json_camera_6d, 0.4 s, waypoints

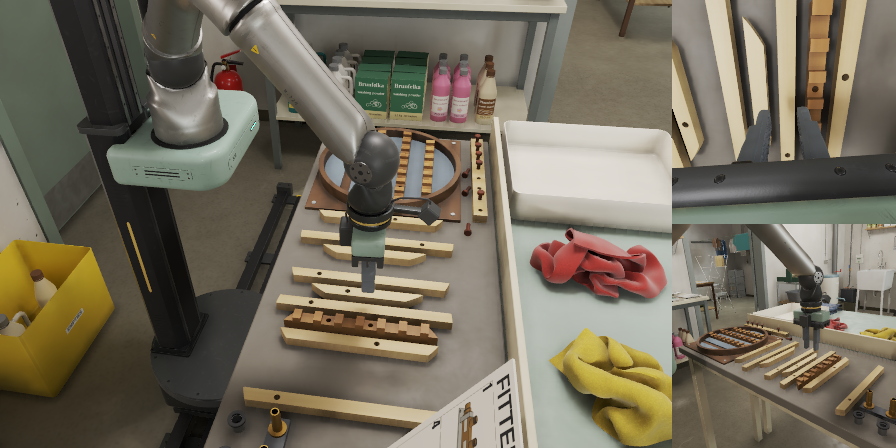R 53 87 879, 2 78 62, -11 62 -78, 25. Base. Camera 703, -2 -78 -62
{"arm": {"position": [0.053, 0.087, 0.879], "rotation": [0.994, 0.049, -0.095, -0.105, 0.621, -0.777], "gripper": 0.025}, "base": [0.000, 0.000, 0.000]}

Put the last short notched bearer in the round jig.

{"arm": {"position": [0.040, 0.139, 0.872], "rotation": [0.984, 0.091, -0.151, -0.175, 0.614, -0.770], "gripper": 0.025}, "base": [0.000, 0.000, 0.000]}
